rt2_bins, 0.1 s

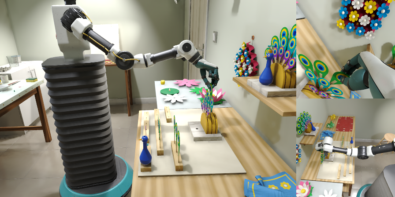R 640 -479 1009, 1 -38 -92, 100 -8 5, 0, tips 15 41 124, 23 53 125, 6 51 125, -10 43 56, -22 41 51. Base. Camera 128 -1397 1332, 19 92 -35, 97 -22 -4

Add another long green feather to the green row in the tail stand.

0 128 127 127 128 128 128 255 128 128 128 128 128 128 128 128 128 128 128 128 128 128 128 128 128 128
